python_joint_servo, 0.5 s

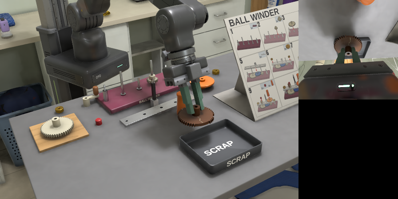R joints 14 57 51 -2 50 5, 763 -255 93, 35 -12 -93, 32 95 0, 21. Torso joints 487. Camera 1176 -895 543, -58 65 -48, 77 63 -7
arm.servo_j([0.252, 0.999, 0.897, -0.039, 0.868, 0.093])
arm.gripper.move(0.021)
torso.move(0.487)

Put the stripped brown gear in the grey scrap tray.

arm.servo_j([0.243, 1.178, 0.588, -0.040, 0.990, 0.097])
arm.gripper.move(0.000)
